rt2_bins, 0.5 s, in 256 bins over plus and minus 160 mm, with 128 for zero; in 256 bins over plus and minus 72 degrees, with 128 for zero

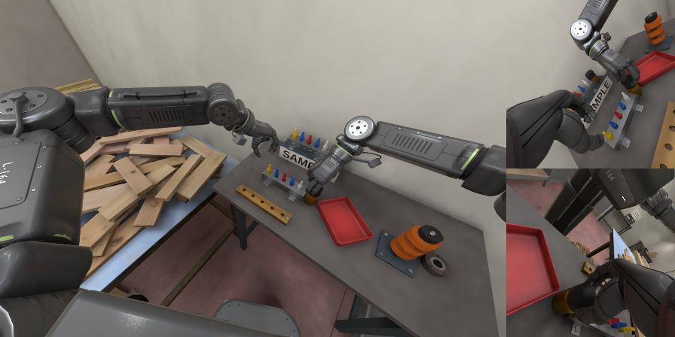R 483 -125 80, 11 13 -99, -76 64 0, 36, tips 12 12 105, 20 61 105, 5 60 105, -9 35 47, -18 35 43. L 519 45 173, 5 -7 -100, -56 82 -8, 27, tips 13 -19 104, 20 -59 105, 6 -59 105, -8 -34 56, -18 -33 50. Base. Camera 133 14 514, 67 12 -73, 17 -98 0

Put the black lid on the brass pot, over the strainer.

0 128 128 124 128 128 128 189 128 128 128 128 128 128 128 128 128 128 128 128 128 128 128 128 128 128 128 128 128 168 128 128 128 128 128 128 128 128 128 128 128 128 128 128 128 128 128 128
